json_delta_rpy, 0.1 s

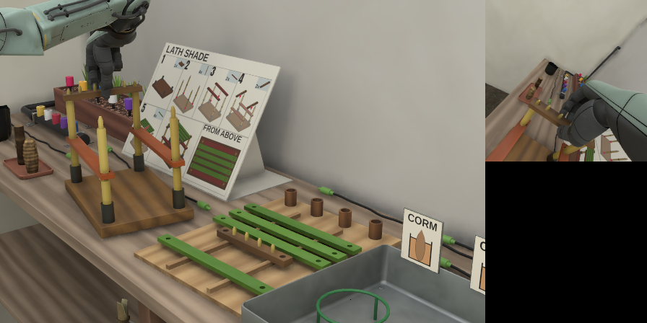R 763 301 234, 0 13 -99, 17 98 12, 18, tips 19 38 149, 31 75 150, 8 75 149, -14 51 68. Base. Camera 109 -1100 585, 56 76 -33, 80 -60 -1

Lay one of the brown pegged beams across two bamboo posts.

{}
